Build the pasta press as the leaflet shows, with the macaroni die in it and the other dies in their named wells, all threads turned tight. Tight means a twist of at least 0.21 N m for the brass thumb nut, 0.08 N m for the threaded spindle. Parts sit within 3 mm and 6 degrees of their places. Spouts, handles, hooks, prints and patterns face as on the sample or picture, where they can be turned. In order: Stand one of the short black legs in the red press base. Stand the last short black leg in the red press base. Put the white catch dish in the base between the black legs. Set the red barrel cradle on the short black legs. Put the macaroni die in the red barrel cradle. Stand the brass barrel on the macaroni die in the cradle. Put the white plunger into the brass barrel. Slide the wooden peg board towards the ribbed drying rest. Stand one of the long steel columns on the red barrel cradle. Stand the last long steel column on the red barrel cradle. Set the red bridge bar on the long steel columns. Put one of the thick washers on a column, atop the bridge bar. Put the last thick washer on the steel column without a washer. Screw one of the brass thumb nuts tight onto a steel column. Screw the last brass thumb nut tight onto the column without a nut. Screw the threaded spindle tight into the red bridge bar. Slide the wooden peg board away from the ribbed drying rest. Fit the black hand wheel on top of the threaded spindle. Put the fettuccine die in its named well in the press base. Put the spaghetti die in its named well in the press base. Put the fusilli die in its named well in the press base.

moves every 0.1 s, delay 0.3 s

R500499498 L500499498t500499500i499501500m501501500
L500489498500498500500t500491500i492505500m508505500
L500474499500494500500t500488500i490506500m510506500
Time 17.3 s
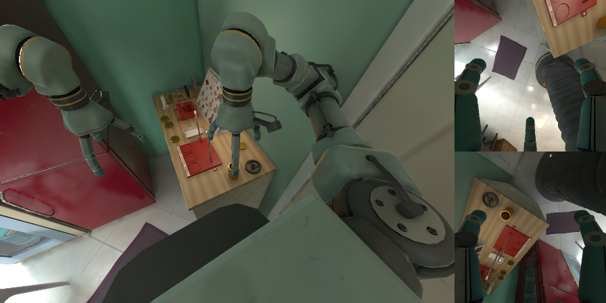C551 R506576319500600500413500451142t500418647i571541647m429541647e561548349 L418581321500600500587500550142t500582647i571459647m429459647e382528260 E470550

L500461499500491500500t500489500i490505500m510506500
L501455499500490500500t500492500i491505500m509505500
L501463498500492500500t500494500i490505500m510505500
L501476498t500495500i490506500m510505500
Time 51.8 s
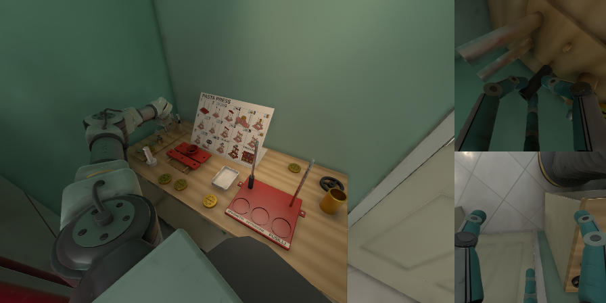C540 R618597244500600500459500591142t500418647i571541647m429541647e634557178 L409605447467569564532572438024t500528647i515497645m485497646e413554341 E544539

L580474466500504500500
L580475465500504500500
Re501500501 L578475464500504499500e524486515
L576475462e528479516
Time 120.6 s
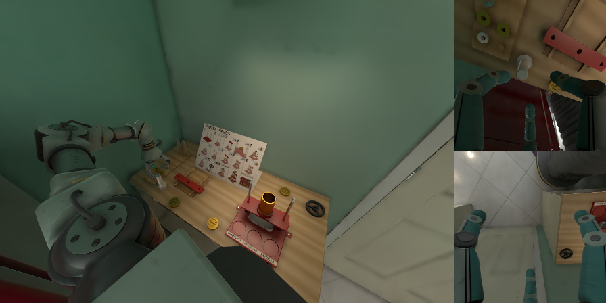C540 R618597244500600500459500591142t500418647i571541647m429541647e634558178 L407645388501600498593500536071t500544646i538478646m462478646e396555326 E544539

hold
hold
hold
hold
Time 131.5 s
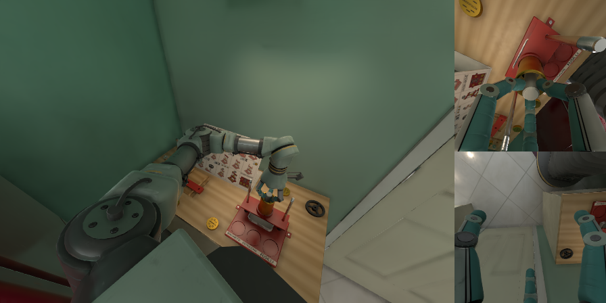C540 R618597244500600500459500591142t500418647i571541647m429541647e633557178 L543629338498600499547499412020t500519645i515492645m484491645e475573354 E544539

Lt500504500i503498500m497498500
Lt500513501i512493501m489493501
Lt500517501i517490501m484491501
Lm486492501
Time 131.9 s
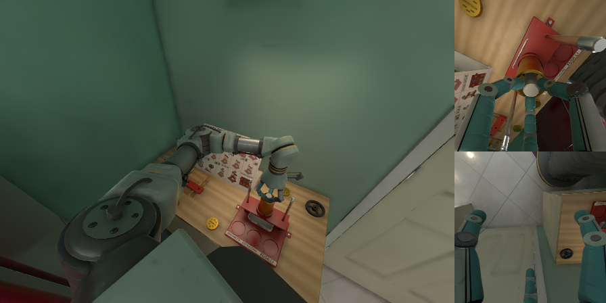C540 R618597244500600500459500591142t500418647i571541647m429541647e633557178 L543629338498600499547499412026t500522645i517490645m482489645e475573354 E544539

Lt500508500m491495500
Li504497500
Lm498499500
L499496500
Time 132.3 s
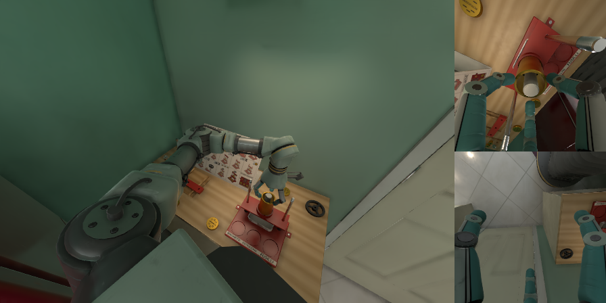C540 R618597244500600500459500591142t500418647i571541647m429541647e633557178 L543629338498600499547499412060t500539646i533481646m468481647e475573354 E544539

L498483500e502494501
L496467502500499500500e501485503
L483451511501495500500
L468442521501489500500
L451443531501484500500
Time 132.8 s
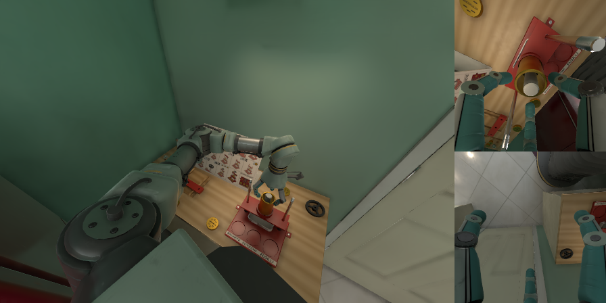C540 R618597244500600500459500591142t500418647i571541647m429541647e633557178 L543628338498600498547499412065t500540646i535480646m465480646e475573354 E544539

L440450537500480500500
L432463542500479499500
L428476545500478499500
L426490546500478500500
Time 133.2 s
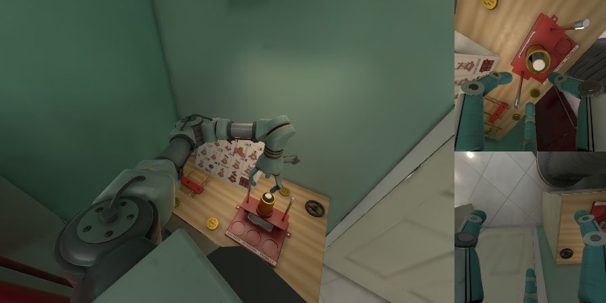C540 R618598244500600500459500591142t500418647i571541647m429541647e633558178 L535612344499600500555500417065t500540646i535480646m465480646e467564357 E544539

L426503547501478500500e435499484
L427516546501478500500
L431524544501480500500
L441526536501483500500
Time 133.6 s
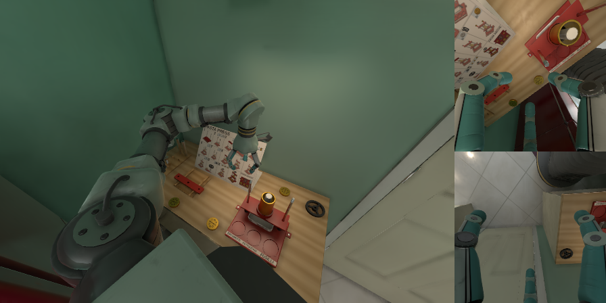C540 R618598244500600500459500591142t500418647i571541647m429541647e633558178 L514603358500600499573499432065t500540646i535480646m465480646e445557355 E544539

L454522528501487500500
L471514517501491500500
hold
L495502502
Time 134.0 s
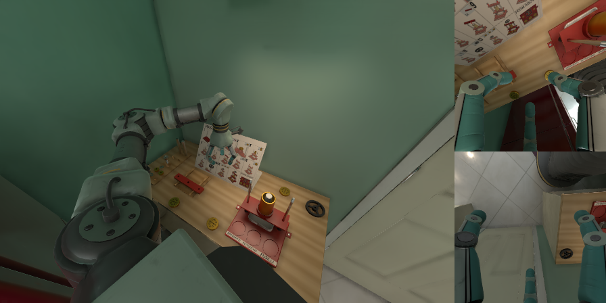C540 R618597244500600500459500591142t500418647i571541647m429541647e634558178 L493609372500600499587499450065t500540646i535480646m465480646e426558349 E544539

hold
hold
hold
hold
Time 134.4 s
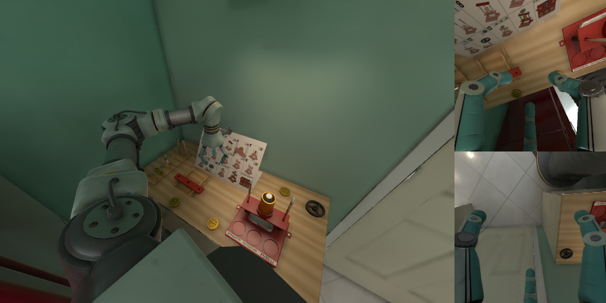C540 R618597244500600500459500591142t500418647i571541647m429541647e634558178 L486613377500600500590500457065t500540646i535480646m465480646e422558346 E544539

hold
hold
L501499498
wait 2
L500498498
hold
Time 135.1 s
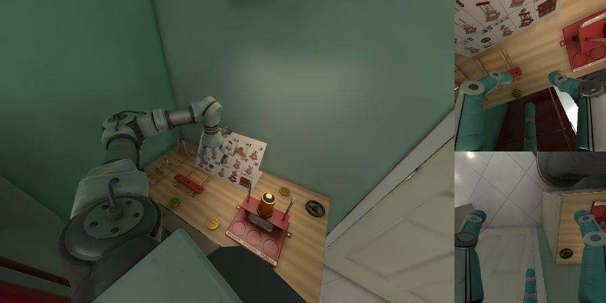C540 R618597244500600500459500591142t500418647i571541647m429541647e633557178 L486614377500600500590500457065t500540646i535480646m465480646e422558346 E544539

hold
R500501499 L500500499
R500505499e500507502 L500505499e504508502
R500513499e500515502 L500512499e504515502
R499521499e500522502 L500521498e503523502
R499529499e500529501 L499528498e502529501
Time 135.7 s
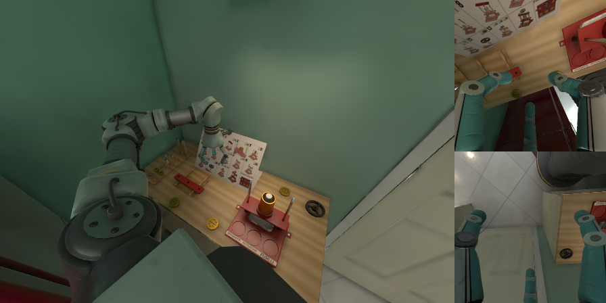C540 R618598244500600500459500591142t500418647i571541647m429541647e633558178 L486614376500600500590500457065t500540646i535480646m465480646e422558346 E544539

R499532498e500531501 L499532499e503531501
R500531498e500531501 L499530499500500500500e503530501
R500527498e500528501 L500526499e503528502
R500527499e500529502 L500527498e503529502
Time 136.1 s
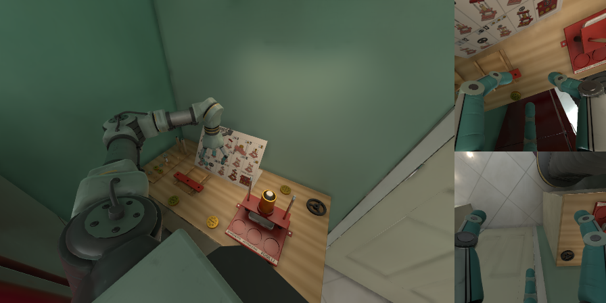C540 R618599244500600500459500591142t500418647i571541647m429541647e633558178 L486615376500600500590500457065t500540646i535480646m465480646e422559347 E544539

R499527499e500529502 L500527499e503530502
R499527499e500529502 L499527499e503530502
R499528499e500530502 L499528499e503531501
R500524499e500526502 L500524499e502528501
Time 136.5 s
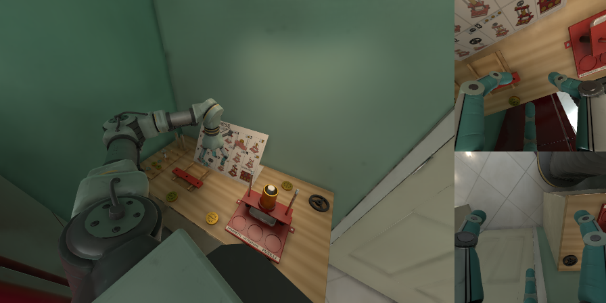C540 R618599244500600500459500591142t500418647i571541647m429541647e633559178 L486615376500600500590500457065t500540646i535480646m465480646e422559346 E544539

R500524499e500526502 L500524499e502526501
R500523499e500524502 L500522499e503524502
R500525499e500526502 L500524498e503526502
R500524499e500526502 L499523499e503528502
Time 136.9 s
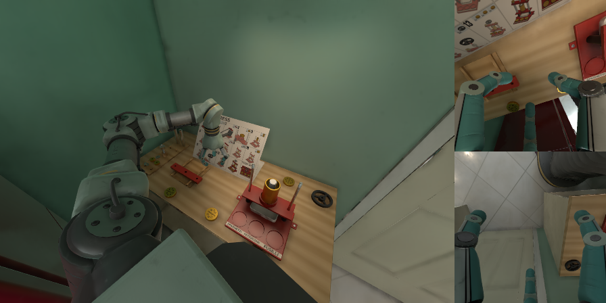C540 R618599244500600500459500591142t500418647i571541647m429541647e633559178 L486616376500600500590500457065t500540646i535480646m465480646e422559346 E544539

R500521499e501525502 L499520499e503527502
R499514499e501518502 L499514499e504519502
Le502512501
hold
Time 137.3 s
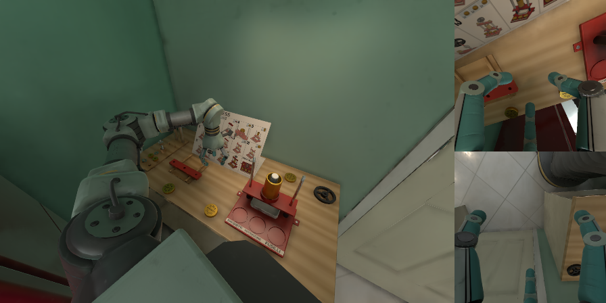C540 R618599244500600500459500591142t500418647i571541647m429541647e633559178 L486615376500600500590500457065t500540646i535480646m465480646e422559347 E544539

hold
hold
hold
L489499507502494499500
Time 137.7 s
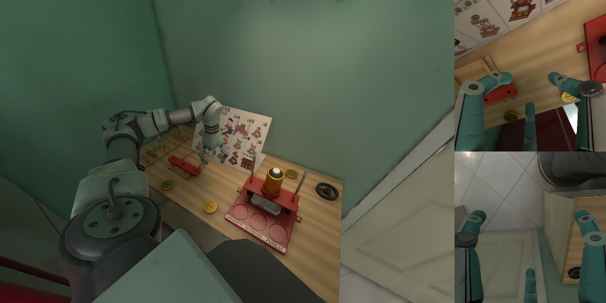C540 R618597244500600500459500591142t500418647i571541647m429541647e634557178 L486613377500600500590500457065t500540646i535480646m465480646e422558347 E544539

L475499515505486498500
L457498527509477495500
L443498535511470493500
L434497540513465490500
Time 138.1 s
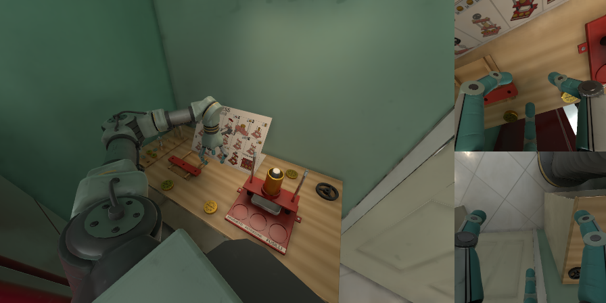C540 R618597244500600500459500591142t500418647i571541647m429541647e633557178 L484613378500600501591500459065t500540646i535480646m465480646e421559346 E544539

L431497543513463489500
L430496544513463487500
L431496544512463486500
L430497544511464484500
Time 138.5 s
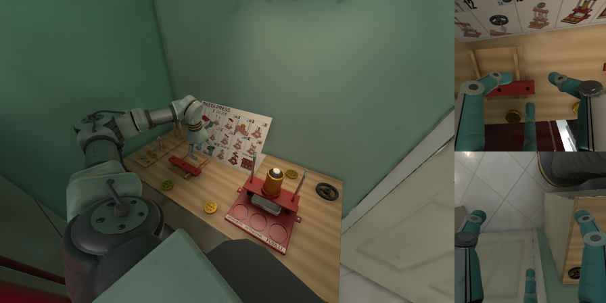C540 R618597244500600500459500591142t500418647i571541647m429541647e634557178 L467613389506599513599495491065t500540646i535480646m465480646e410555339 E544539

L430497544511464483500
L430497544511465481500e484494483
L430496544510465480500
L430496544509466478500
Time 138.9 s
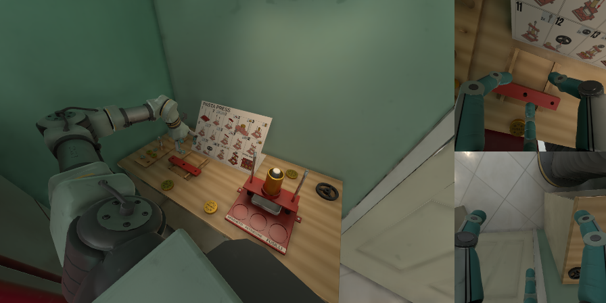C540 R618597244500600500459500591142t500418647i571541647m429541647e634558179 L446613404513595529593479529065t500540646i535480646m465480646e399548330 E544539

L429497544509466477500
L430497544508468476500
L434498541508470477500
L448502532506477481500
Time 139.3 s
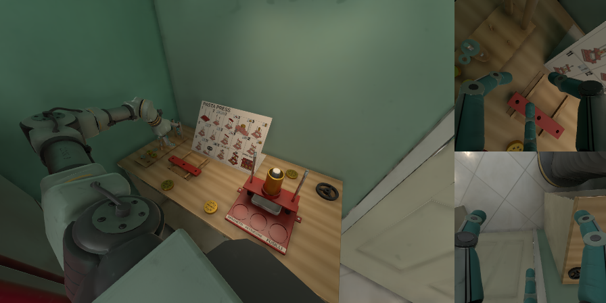C540 R618597244500600500459500591142t500418647i571541647m429541647e634558179 L424612419519588544569456558065t500540646i535480646m465480646e396547326 E544539

L464507522505484487500
L480506512503491493500
hold
L496500501501498499500
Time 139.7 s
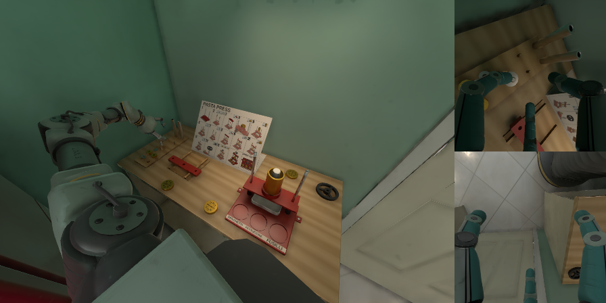C540 R618597244500600500459500591142t500418647i571541647m429541647e634558178 L405613432524579556536439570065t500540646i535480646m465480646e399550329 E544539

hold
R500499498
hold
L501500498
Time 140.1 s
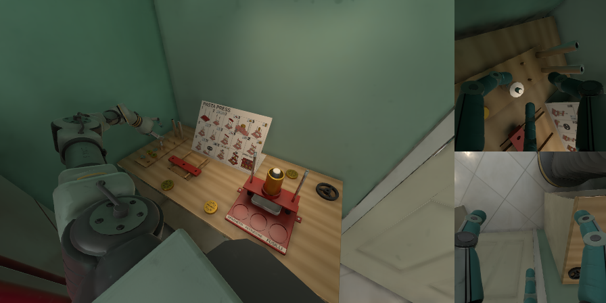C540 R618597244500600500459500591142t500418647i571541647m429541647e634558178 L401614434524577559529436571065t500540646i535480646m465480646e401553332 E544539

L501507497t500495499i494504499m506504499
L500516497t500498500i499501500m501501500
L500526497t500493499i492505498m509505498
L500534498t500501501i502499501m498499501
L500539498500499500500i502499501
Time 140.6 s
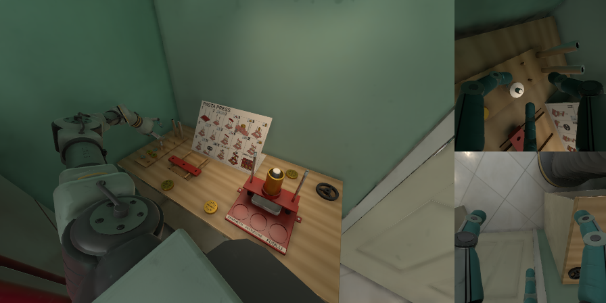C540 R618597244500600500459500591142t500418647i571541647m429541647e634557178 L401615434524577560529436571063t500540646i534480646m466480646e401553332 E544539

L500540498
L500534498m498499500
L499527499
L499516499
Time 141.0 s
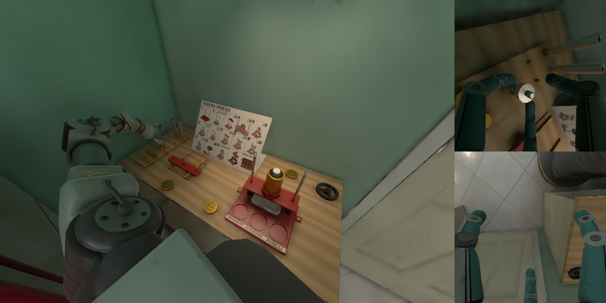C540 R618597244500600500459500591142t500418647i571541647m429541647e634557178 L402625434524577559529436571058t500537646i532482646m468482647e404556334 E544539

hold
hold
L500499498
hold
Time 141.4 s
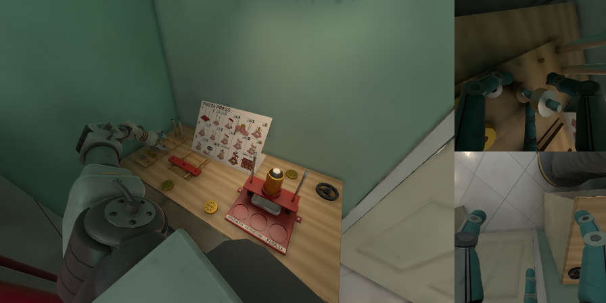C540 R618597244500600500459500591142t500418647i571541647m429541647e634557178 L401635434524577560529436571061t500538647i533481647m467481647e408562337 E544539

hold
Li491505500m509505500
Li490505503m510505503
Li488506502m511506503
Li487507500m513507500
Li484509497m516509497
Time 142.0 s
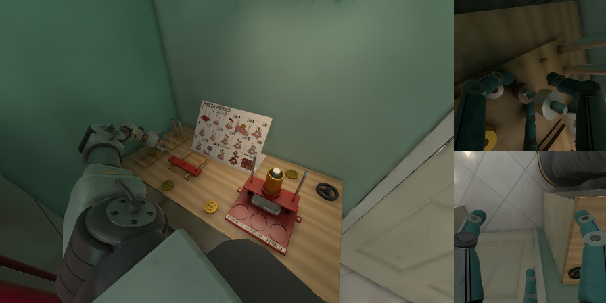C540 R618597244500600500459500591142t500418647i571541647m429541647e634557178 L401636434524577560529436571059t500538647i532482647m468482647e409563337 E544539

Li484510496m517510495
Li482510494m519510493
hold
Lm518506493
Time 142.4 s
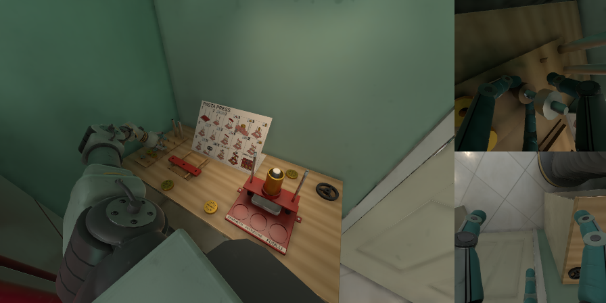C540 R618597244500600500459500591142t500418647i571541647m429541647e634557178 L401636434524577559529436571042t500538647i521488649m479488649e409563337 E544539

Li483506494
Lm518504493
hold
hold
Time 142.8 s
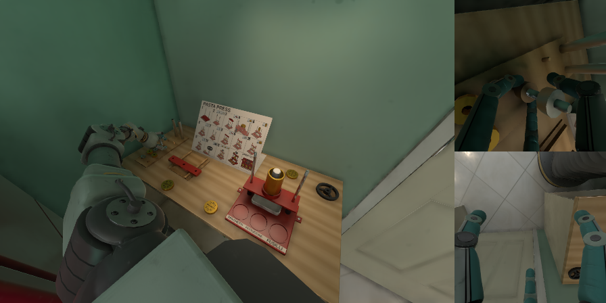C540 R618597244500600500459500591142t500418647i571541647m429541647e634557178 L401636433524577559529436571039t500538647i521491650m479492650e409563337 E544539

L502497490
L503497481
L504496470
L504496462
L504495458
L504496457
